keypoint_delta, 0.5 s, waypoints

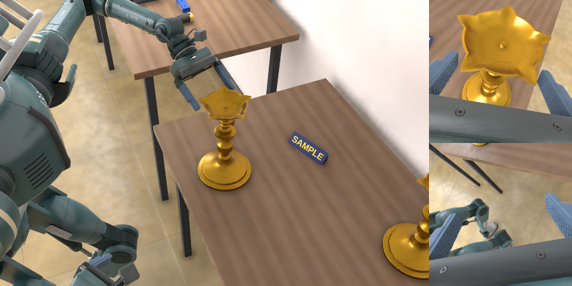R -148 755 382, 26 67 70, 82 23 -52, 110. L -6 778 903, 55 53 -65, -77 1 -64, 104. Base. Camera 1032, 0 73 69, 100 0 0

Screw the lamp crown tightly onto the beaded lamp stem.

R500500500 L502454522511513512449574542 B500500500
